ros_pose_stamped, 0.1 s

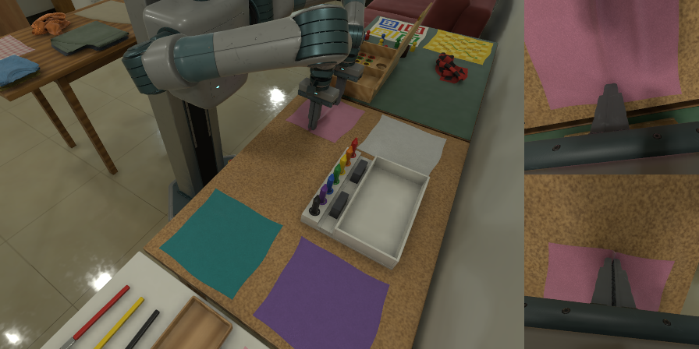R 376 153 14, 0 0 -100, -100 6 0, 2. L 389 345 14, 0 0 -100, -100 5 0, 0. Base. Camera 685 -657 711, -36 55 -76, 83 55 0
right_pose: {position: {x: 0.3764, y: 0.1532, z: 0.0137}, orientation: {x: 0.686, y: -0.728, z: 0.001, w: 0.001}}
right_gripper: {position: 0.0023}
left_pose: {position: {x: 0.3893, y: 0.3447, z: 0.0136}, orientation: {x: -0.688, y: 0.726, z: -0.001, w: 0.001}}
left_gripper: {position: 0.0000}
base: {forward: 0.0000, left: 0.0000, turn_left: 0.000}

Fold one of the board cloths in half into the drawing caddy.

right_pose: {position: {x: 0.3768, y: 0.1528, z: 0.0128}, orientation: {x: 0.686, y: -0.728, z: 0.002, w: 0.001}}
right_gripper: {position: 0.0002}
left_pose: {position: {x: 0.3898, y: 0.3441, z: 0.0211}, orientation: {x: -0.688, y: 0.726, z: -0.001, w: 0.000}}
left_gripper: {position: 0.0400}
base: {forward: -0.0002, left: -0.0002, turn_left: 0.000}
